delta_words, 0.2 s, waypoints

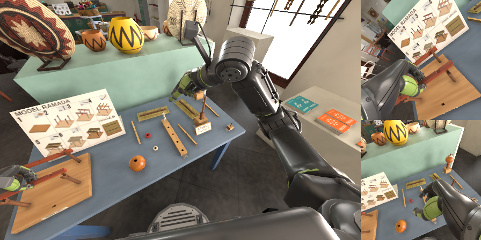R -24 250 344, -68 73 -6, 11 18 98, 19, tips 15 23 124, 15 71 125, 6 43 74, -10 40 66, -22 39 60. L -557 491 128, -2 100 3, 46 4 -89, 5, tips 15 -36 124, 23 -56 125, 6 -55 125, -10 -43 56, -21 -40 53. Base. Head -8 48. Camera 1422, 0 74 67, 100 0 0

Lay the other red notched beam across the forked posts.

R right 0t500500500i500500500m500500500r500500500l500500500 L left 1 down 1 tipnear 1 cw 1 tipright 1 close 5t499485494i499507497m500508496r500500500l501500500 B500500500
